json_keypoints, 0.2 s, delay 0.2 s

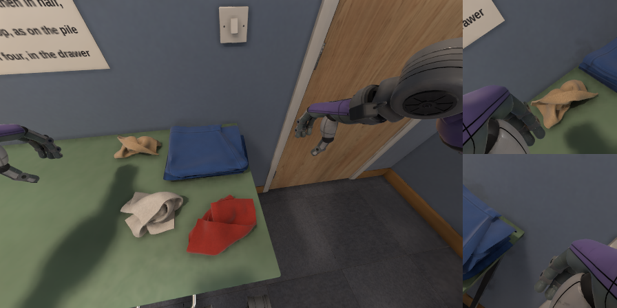R 435 -249 969, -1 7 -100, 99 11 0, 51, tips 15 14 124, 21 80 126, 4 80 126, -13 80 121. L 454 376 968, 0 -7 -100, -99 11 0, 50, tips 15 -14 124, 21 -79 125, 4 -80 125, -13 -80 122. Base. Head -9 49. Camera 181 -12 1246, 65 -10 -75, -15 -99 0
{"right": {"points": [435.4, -257.7, 1088.2, 399.5, -252.7, 968.5, 469.8, -245.0, 968.6], "thumb": [14.9, 14.0, 124.5], "index": [20.6, 79.8, 125.5], "middle": [3.8, 79.6, 125.7], "ring": [-12.7, 80.0, 121.3]}, "left": {"points": [454.8, 384.8, 1087.5, 419.4, 380.3, 967.7, 489.4, 372.7, 967.9], "thumb": [14.7, -13.9, 124.1], "index": [20.8, -79.1, 125.1], "middle": [3.8, -79.5, 125.4], "ring": [-12.7, -79.6, 121.6]}, "base": [0.0, 0.0, 0.000], "head": [-0.152, 0.851]}

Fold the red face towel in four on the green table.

{"right": {"points": [435.2, -259.1, 1087.2, 399.3, -254.2, 967.5, 469.5, -246.4, 967.6], "thumb": [14.9, 14.1, 124.5], "ring": [-12.9, 79.6, 121.1]}, "left": {"points": [445.5, 336.8, 1081.9, 416.3, 335.5, 961.9, 473.4, 325.4, 962.2], "thumb": [14.7, -18.9, 124.1], "index": [20.7, -73.0, 125.2], "middle": [3.8, -73.1, 125.4], "ring": [-12.6, -73.3, 121.6]}}
